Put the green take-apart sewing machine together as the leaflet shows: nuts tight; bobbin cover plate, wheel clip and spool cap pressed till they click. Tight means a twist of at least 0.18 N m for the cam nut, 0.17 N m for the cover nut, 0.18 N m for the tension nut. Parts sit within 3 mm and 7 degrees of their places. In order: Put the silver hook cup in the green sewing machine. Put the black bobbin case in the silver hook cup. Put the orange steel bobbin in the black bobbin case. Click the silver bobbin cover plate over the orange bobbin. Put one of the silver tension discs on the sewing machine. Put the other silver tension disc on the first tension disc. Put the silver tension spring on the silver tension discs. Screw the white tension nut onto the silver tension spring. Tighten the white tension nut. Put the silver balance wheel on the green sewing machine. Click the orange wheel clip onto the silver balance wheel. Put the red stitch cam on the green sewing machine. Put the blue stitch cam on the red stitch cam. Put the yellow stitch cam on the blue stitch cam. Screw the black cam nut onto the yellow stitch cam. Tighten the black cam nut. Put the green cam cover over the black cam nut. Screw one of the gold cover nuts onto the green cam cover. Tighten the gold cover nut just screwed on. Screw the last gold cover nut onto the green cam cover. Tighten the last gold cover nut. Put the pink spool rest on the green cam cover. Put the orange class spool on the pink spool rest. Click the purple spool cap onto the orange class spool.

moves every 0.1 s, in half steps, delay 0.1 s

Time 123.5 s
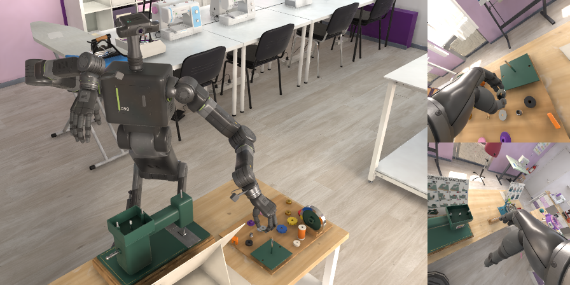C532 R397688574500600500484500401096t515488623i521606624m504606625r487607622l472604602e335662638 L546798576499600500418499557022t515473624i524436625m506435625r490459557l478458551e531754670

L437418487498540502500
L440420489498540502500
L440424491498542502500
L440424493500542502500
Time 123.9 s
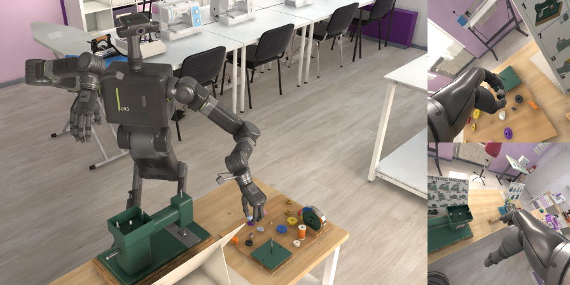C532 R398687574500600500484500401096t515488623i521606624m504606625r487607622l472604602e335662638 L535784573499600500434499575022t515473624i524437625m506436625r490458556l478458551e536748668

L443428497500540502500
L443428499498540502500
L441430501498540500500
L439432501498540500500
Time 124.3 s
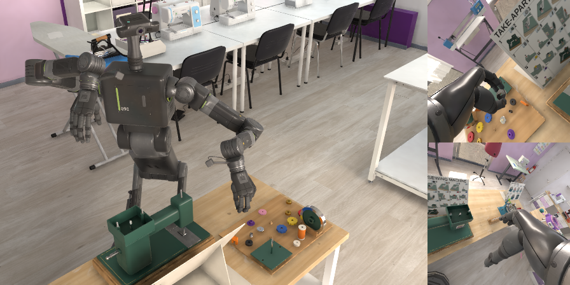C532 R397688574500600500484500401096t515488623i521606624m504606625r487607622l472604602e335662638 L522768572498600500462499592022t515473624i524437626m506436625r490458556l478458551e538743666

L436434504500542500500
L432436504500542500500
L428438505500540500500
L422440508498540500500
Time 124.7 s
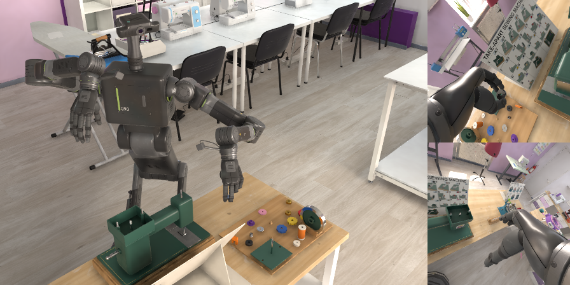C532 R397688574500600500484500401096t515488623i521606624m504606625r487607622l472604602e335662638 L509756572499600500489500599022t515473624i524437626m506436625r490458556l478458551e539738661

L414446509498542500500
L406454510500542500500
L398466510500538500500
L392478509500536500500
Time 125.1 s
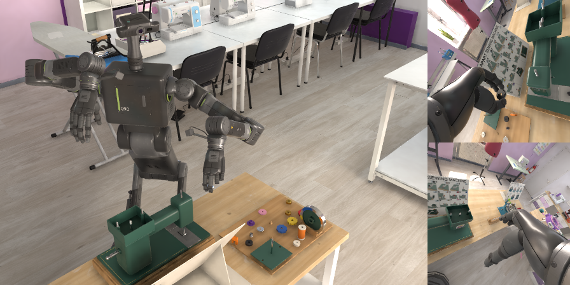C532 R397688574500600500484500401096t515488623i521606624m504606625r487607622l472604602e335662638 L493745573499600500517500598022t515473624i524437626m506436625r490458556l478458551e537736653

L402496505500532500500
L415506501500526500500
L441514501500516500500
L462516502500508500500
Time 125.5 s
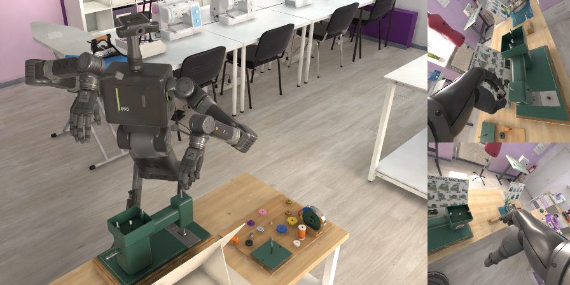C532 R397688574500600500484500401096t515488623i521606624m504606625r487607622l472604602e335662638 L474744574500600500539500592022t515473624i524437626m506436625r490458556l478458551e529738642

L482510503498504500500
hold
hold
hold
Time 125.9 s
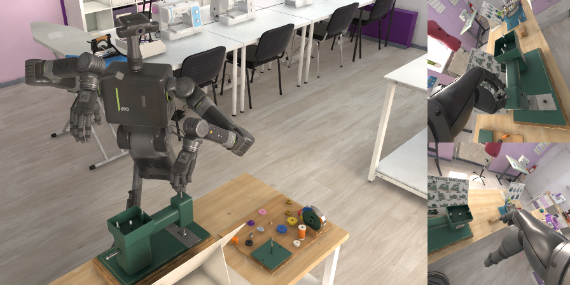C532 R398688574500600500484500401096t515488623i521606624m504606625r487607622l472604602e336661638 L469746574500600500543500590022t515473624i524437626m506436625r490458556l478458551e526740641

hold
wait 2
Lt502488497r500499499
hold
hold
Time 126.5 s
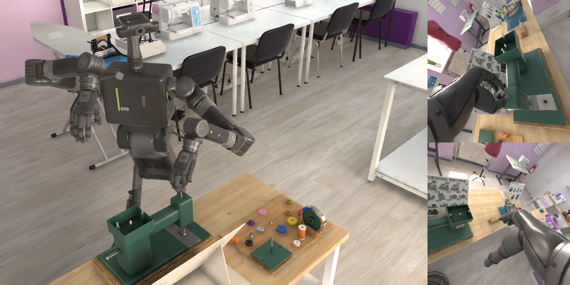C532 R397688574500600500484500401096t515488623i521606624m504606625r487607622l472604602e335661638 L469746573500600500543500590022t515473624i524437626m506436625r490457556l478458551e526740641

L498500502
L498504500
L498508500
L498508502
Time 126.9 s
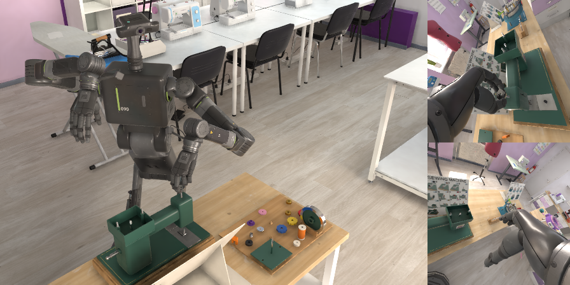C532 R397688574500600500484500401096t515488623i521606624m504606625r487607622l472604602e335661638 L469747573500600500543500590022t515473624i524437626m506436625r490457556l478458551e527741641

L498506502
L498506502
L498506502
L498508502t500489497
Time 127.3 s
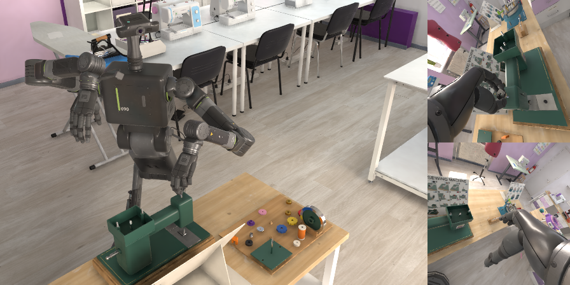C532 R397688574500600500484500401096t515488623i521606624m504606625r487607622l472604602e335661638 L469749573500600500543500590022t515473624i524437626m506436625r490457556l478458551e527741642

L498508502
L498508502
L499508504
L498508502
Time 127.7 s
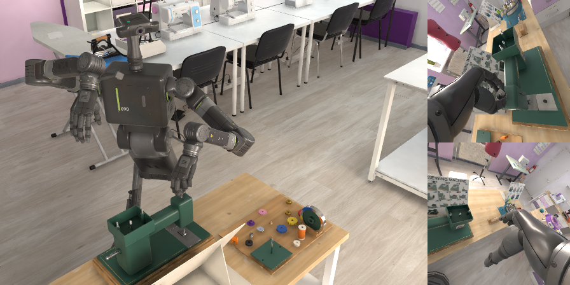C532 R397688574500600500484500401096t515488623i521606624m504606625r487607622l472604602e335661638 L469751573500600500543500590022t515473624i524437626m506436625r490457556l478458551e527742643

L498508502
L498508502
L498508502
L498508502
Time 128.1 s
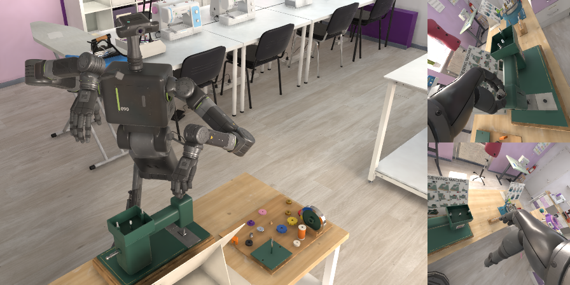C532 R397688574500600500484500401096t515488623i521606624m504606625r487607622l472604602e335661638 L469753573500600500543500590022t515473624i524437626m506436625r490457556l478458551e527743644

L498510502
L498510502
L498506502
hold
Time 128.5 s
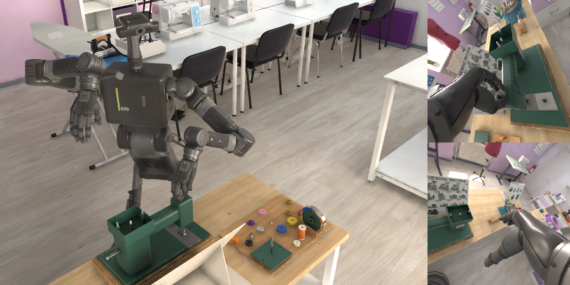C532 R397688574500600500484500401096t515488623i521606624m504606625r487607622l472604602e335661638 L469756573500600500543500590022t515473624i524437626m506436625r490457556l478458551e527744645

hold
hold
Lt500494499i499503499m500503499
Lt500499500i500501500m500501500
Lt500501500i500499500m500499500
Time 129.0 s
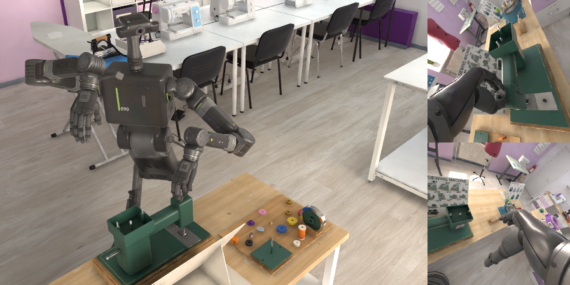C532 R397688574500600500484500401096t515488623i521606624m504606625r487607622l472604602e336661638 L469756573500600500543500590023t515473624i524436626m506435625r490457556l478458551e527744645

Lt500501500i500498500m500498500
Lt500502500i500498500m500497500
Lt500502500i500497500m500497500
Lt500506500i500492500m500494500r500501502l500501501
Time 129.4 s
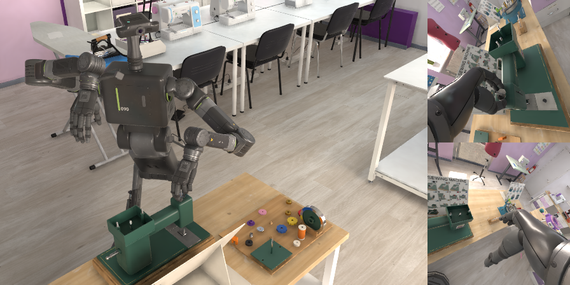C532 R397688574500600500484500401096t515488623i521606624m504606625r487607622l472604602e336661638 L469756573500600500543500590027t515475624i524434626m506433625r490457556l478458551e527744645

Lt500504500i500493500r500502506l500502505
Lt500502500r500502504l500502504
Lr500501503l501501506
Lr500501505
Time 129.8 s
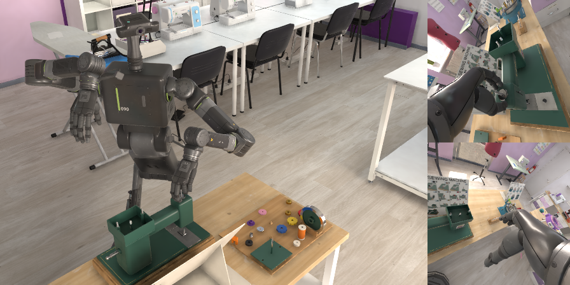C532 R397688574500600500484500401096t515488623i521606624m504606625r487607622l472604602e335661638 L469756573500600500543500590037t515479624i524427626m506428625r490459560l478460555e527744645

Ll501500504
Lr500500504l500500502
hold
L498494502r500500501
L498490502l500500501
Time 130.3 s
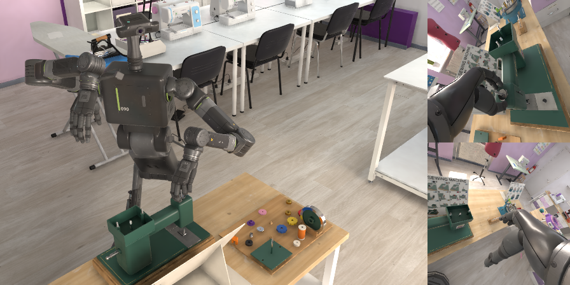C532 R397688574500600500484500401096t515488623i521606624m504606625r487607622l472604602e335661638 L469756573500600500543500590037t515479624i524427626m506427625r490460565l479461559e527744645

L498482502
L499476504
L496470503
L496466503
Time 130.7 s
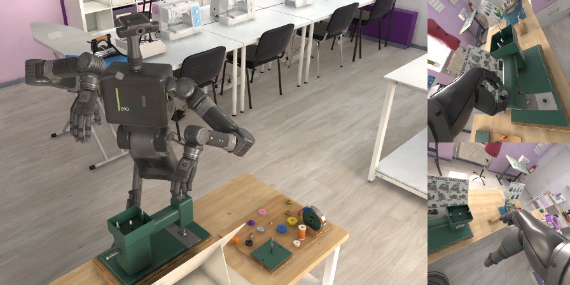C532 R397688574500600500484500401096t515488623i521606624m504606625r487607622l472604602e335661638 L469753573500600500543500590037t515479624i524427626m506427625r490460566l478461560e527743644

L498466502
L498470502
L498476502
hold
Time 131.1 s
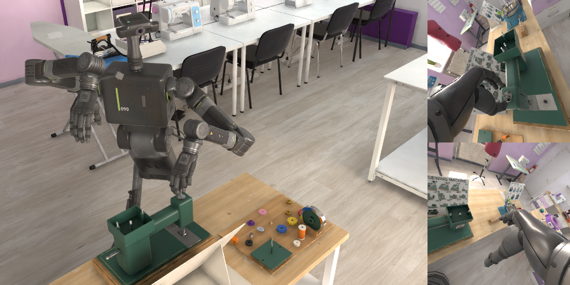C532 R397688574500600500484500401096t515488623i521606624m504606625r487607622l472604602e335661638 L469747573500600500543500591037t515479624i524427626m506427625r490460566l478461560e527741641

hold
hold
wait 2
L512488500t500501500m500499500
L528480500
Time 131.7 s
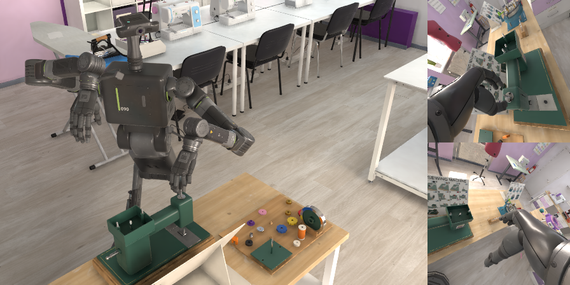C532 R397688574500600500484500401096t515488623i521606624m504606625r487607622l472604602e335661638 L469746573500600500543500590037t515479624i524427626m506427625r490460566l478461560e526740641

L549476503498498502500
L566482506
L585498515497496505500e548488563
L594518522497496505500
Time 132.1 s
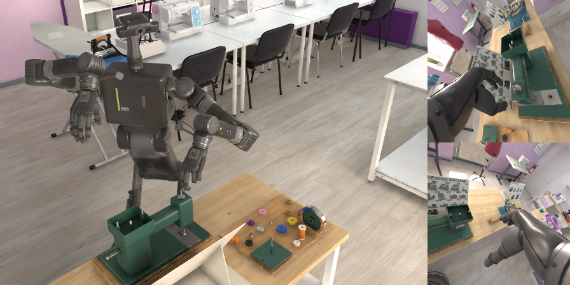C532 R397688574500600500484500401096t515488623i521606624m504606625r487607622l472604602e335661638 L480743573498600499542501591038t515480624i524427626m506427625r490460566l478461560e531737645

L594540530497494507500
L590552533497494507500e532514600
L582564532497494505500e510540592
L578572533497492505500
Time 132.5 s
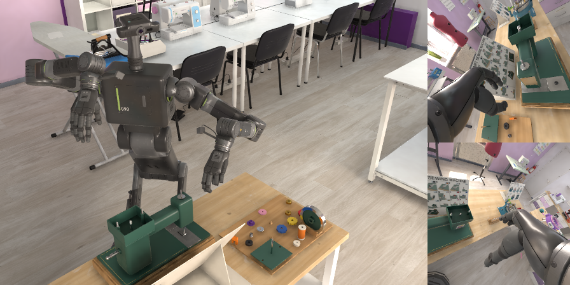C532 R398687574500600500484500401096t515488623i521606624m504606625r487607622l472604602e335662638 L498751579494600496538506592038t515480624i524427626m506427625r490460566l478461560e541737663

L576578531498492502500
L574578531500492500500
L571580528502490500500
L571582526502490498500
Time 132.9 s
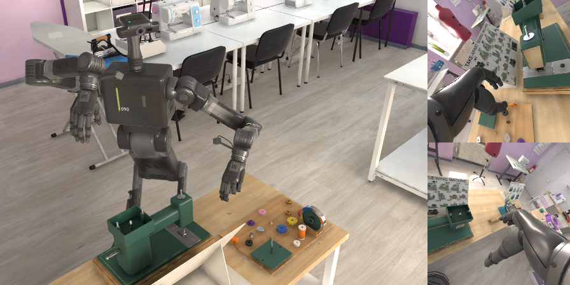C532 R397688574500600500484500401096t515488623i521606624m504606625r487607622l472604602e335662638 L514767584492600495533508594038t515480624i524427626m506427625r490460566l478461560e538748679

L570582524503490495500
L568582522503490495500
L568584520505488493500
L567582516505488493500
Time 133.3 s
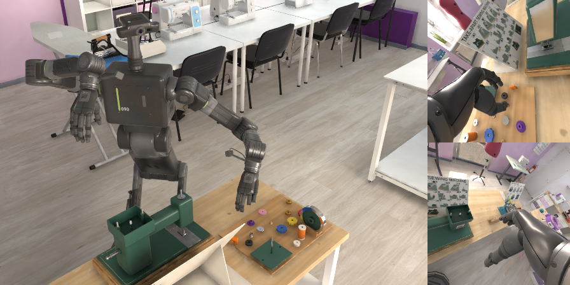C532 R397687574500600500484500401096t515488623i521606624m504606625r487607622l472604602e335662638 L528784589494600496526505596038t515480624i524427626m506427625r490460566l478461560e535754688

L567580512505490493500
L564578510503492493500
L554570506503494493500
L541562504503494495500
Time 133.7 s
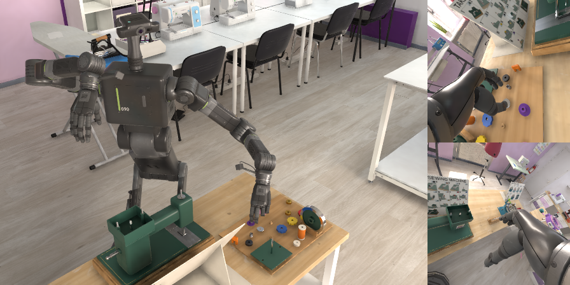C532 R397687574500600500484500401096t515488623i521606624m504606625r487607622l472604602e335662638 L541799591498600499520502598038t515480624i524427626m506427625r490460566l478461560e532756690

L526548500501496496500
L510536500
L500518500
hold
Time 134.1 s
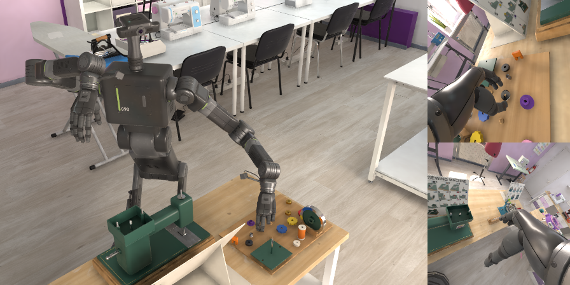C532 R398687574500600500484500401096t515488623i521606624m504606625r487607622l472604602e335662638 L547810591500600500518500598038t515480624i524427626m506427625r490460566l478461560e531758688

hold
hold
L498498502
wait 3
L498504500
L498510500
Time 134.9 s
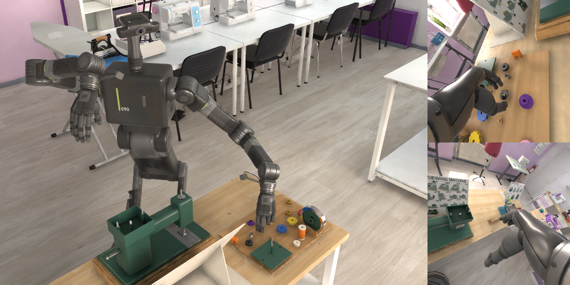C532 R397687574500600500484500401096t515488623i521606624m504606625r487607622l472604602e335662638 L547811592500600500518500598038t515480624i524427626m506427625r490460566l478461560e530758689

L498514500
L498514502
L498512502
L498510500
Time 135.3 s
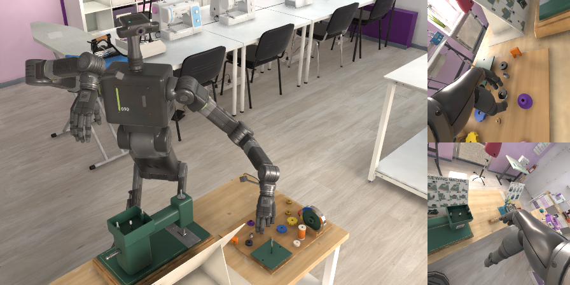C532 R397687574500600500484500401096t515488623i521606624m504606625r487607622l472604602e335662638 L547813592500600500518500598038t515480624i524427626m506427625r490460566l478461560e530759688

hold
hold
hold
Lt500497500i499505500m500503500
Lt500495500i499507500m500505500
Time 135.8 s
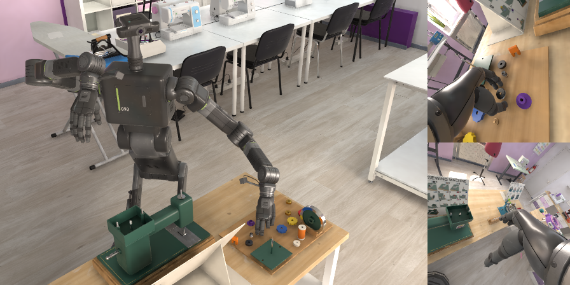C532 R397687574500600500484500401096t515488623i521606624m504606625r487607622l472604602e335662638 L547815592500600500518500598038t515480624i524427626m506427625r490460566l478461560e529760688

Lm500505500
Lt500495500i500506500m500505500
Lt500496500m500505500
Lt500496500m500505500
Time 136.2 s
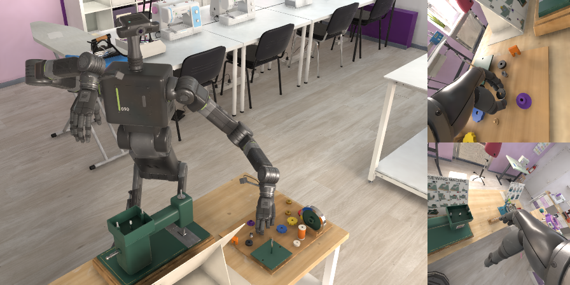C532 R397687574500600500484500401096t515488623i521606624m504606625r487607622l472604602e335662638 L547815592500600500518500598027t515475624i523434626m506432625r490460566l478461560e529760688

Lt501498500i500503499m500501500
Lt501494498i499505498m500502498r500500499l501500499
Lt501490497i499507498m500503498r500500497l501500497
hold
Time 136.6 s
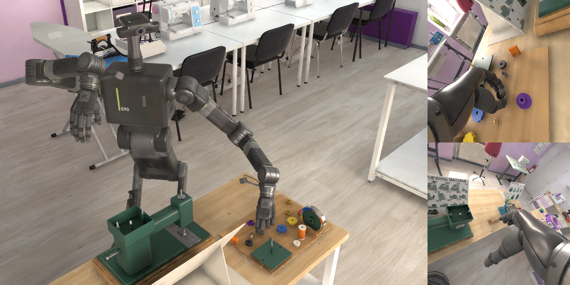C532 R397687574500600500484500401096t515488623i521606624m504606625r487607622l472604602e335662638 L547815592500600500518500598024t515473624i524435626m506435625r490460565l479461559e529760688

Lt501490498i499508498m500504499r500500497
Lt501491498r500500497l500500498
Lt501493499i499507499m500503500l500500498
Lr500500497l500500498
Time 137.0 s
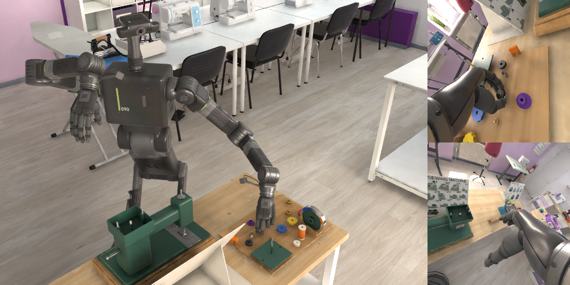C532 R397687574500600500484500401096t515488623i521606624m504606625r487607622l472604602e335662638 L547815592500600500518500598022t515473624i524436626m506435625r491460561l479460556e529760688

Lm500502499r500500497l500499498
Li499506498l500499498
L498490502
L498474502r499499499l500499498
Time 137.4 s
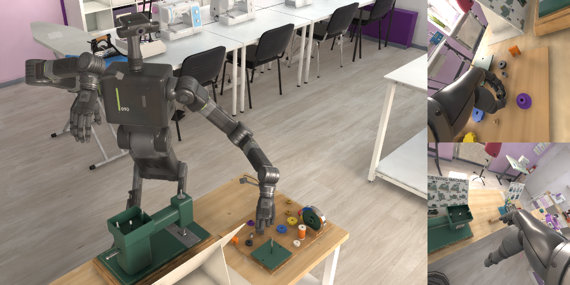C532 R397687574500600500484500401096t515488623i521606624m504606625r487607622l472604602e335662638 L547815591500600500518500598023t515473624i524436626m506435625r491460558l479460554e529760688

L491452497
L476436491500502500500
L459426486502504498500r500498499
L446418480504506497500
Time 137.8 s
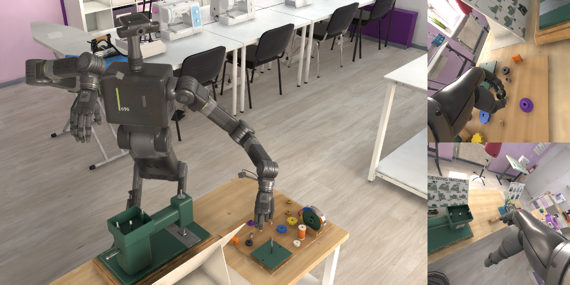C532 R398687574500600500484500401096t515488623i521606624m504606625r487607622l472604602e335662638 L544806590500600500519500598023t515473624i524436626m506435625r490459558l478459552e531758689

L436410476503508495500t502491498l500500499
L429408472503510495500t502490497i499507498m500503499r500499499
L425408473503512495500t502489497i499508498
L427410473504512497500m500504499
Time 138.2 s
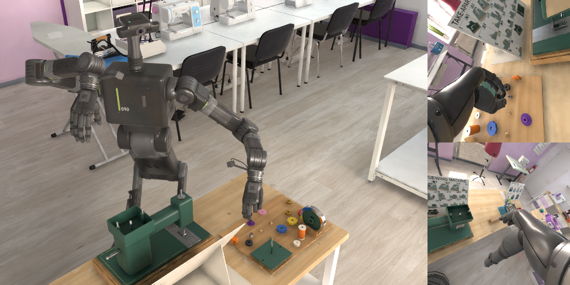C532 R397687574500600500484500401096t515488623i521606624m504606625r487607622l472604602e335662638 L532788585504600502524497597022t515473624i524436626m506435625r490457556l478459551e535753685

L425412473504512497500
L423412473502512498500
L421414476502512500500t501493498i499507498m500502499
L422414478500510502500
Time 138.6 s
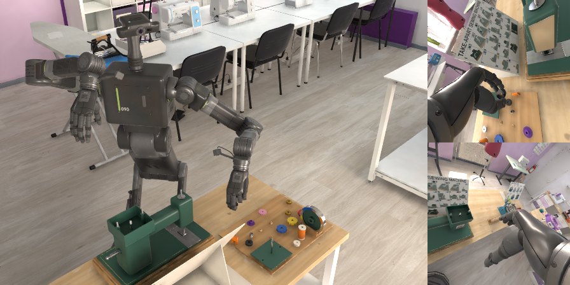C532 R397688574500600500484500401096t515488623i521606624m504606625r487607622l472604602e335662638 L517771580506600504532494595022t515473624i524436626m506436625r490457556l478459551e538746674

L420414478498508502500
L418416480499508504500m500501500
L414420483499508504500e477488429
L409426486497508507500e466496426
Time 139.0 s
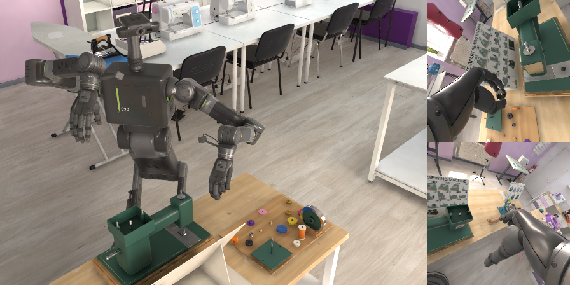C532 R397688574500600500484500401096t515488623i521606624m504606625r487607622l472604602e335662638 L501755575505600504538495592023t515473624i524436626m506436625r490457556l478459551e539739661

L403436489497506507500e461502429
L398450495497504505500e457506434
L403470501497504505500
L412490505497504505500
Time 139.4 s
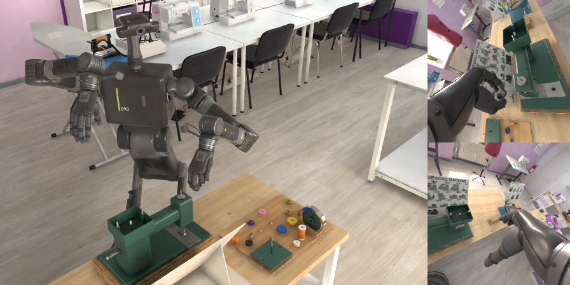C532 R397688574500600500484500401096t515488623i521606624m504606625r487607622l472604602e335662638 L482744573502600502541498591023t515473624i524436626m506435625r490457556l478459551e531739646

L430506507
L452514505
L474514504498500502500
hold
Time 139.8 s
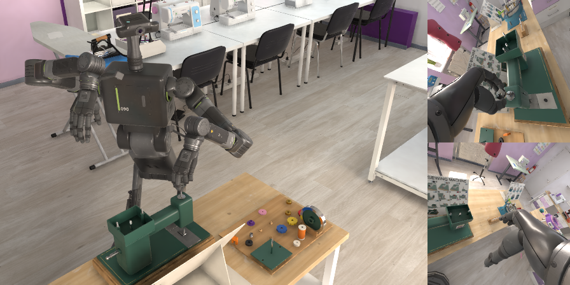C532 R397688574500600500484500401096t515488623i521606624m504606625r487607622l472604602e335661638 L470745574500600501542499591023t515473624i524436626m506435625r490457556l478459551e525742640

hold
L498498502
hold
hold
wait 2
